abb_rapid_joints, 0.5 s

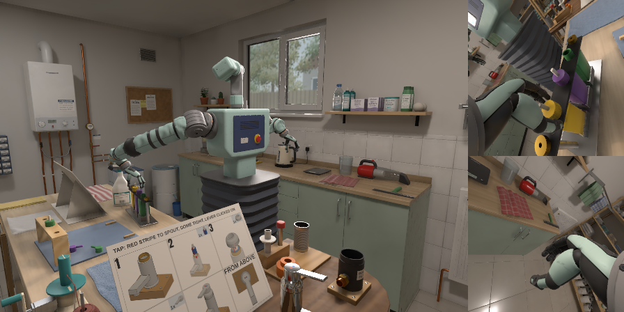R joints 58 15 105 139 -39 -94 23, 31 -562 290, 0 0 -100, -72 -69 0, 40, tips 12 13 104, 18 66 105, 3 66 105. L joints 51 50 -55 56 147 -123 -85, 438 338 146, -1 0 -100, 75 66 0, 45, tips 14 -10 105, 19 -67 106, 3 -68 106. Torso joints 455. Base. Camera -973 1001 571, 69 -70 -17, -71 -70 -1
T_ROB_R: MoveAbsJ [58.1,15.0,104.8,139.4,-39.4,-93.9,22.7], vmax, fine, tool0;
T_ROB_R: g_MoveTo 40.3;
T_ROB_R: Set_thumb [12.4,12.7,104.2];
T_ROB_R: Set_index [17.9,65.6,105.4];
T_ROB_R: Set_middle [3.3,65.7,105.2];
T_ROB_L: MoveAbsJ [51.0,50.4,-55.5,55.8,147.1,-123.2,-84.9], vmax, fine, tool0;
T_ROB_L: g_MoveTo 44.6;
T_ROB_L: Set_thumb [13.8,-10.3,104.8];
T_ROB_L: Set_index [18.8,-67.2,105.9];
T_ROB_L: Set_middle [3.2,-67.7,105.5];
Set_torso [455.1];
Set_base [0.0,0.0,0.0];

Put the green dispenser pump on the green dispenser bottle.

T_ROB_R: MoveAbsJ [58.1,15.0,104.8,139.5,-39.3,-94.0,22.6], vmax, fine, tool0;
T_ROB_R: g_MoveTo 40.5;
T_ROB_R: Set_thumb [12.2,12.9,104.2];
T_ROB_R: Set_index [18.0,65.7,105.3];
T_ROB_R: Set_middle [3.3,65.6,105.2];
T_ROB_L: MoveAbsJ [51.8,54.5,-55.4,60.9,150.7,-123.5,-80.0], vmax, fine, tool0;
T_ROB_L: g_MoveTo 44.2;
T_ROB_L: Set_thumb [13.5,-11.1,104.8];
T_ROB_L: Set_index [18.0,-68.1,105.9];
T_ROB_L: Set_middle [3.3,-67.5,105.5];
Set_base [0.0,-0.1,0.0];
